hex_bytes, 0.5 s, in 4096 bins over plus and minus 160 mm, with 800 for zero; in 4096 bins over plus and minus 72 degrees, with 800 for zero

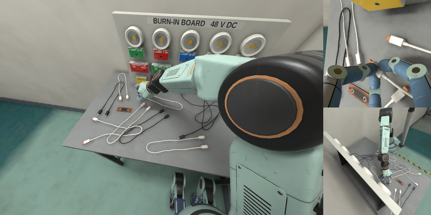R -131 472 449, -54 73 41, 59 68 -43, 7, tips 0 -8 142, 12 4 144, -12 3 144. Base. Head 10 54. Camera 1323, 0 80 59, 100 0 0

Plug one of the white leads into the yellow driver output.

7F27D23468A28E98C9FFF8008008007FC8097F3800800800800800800800800
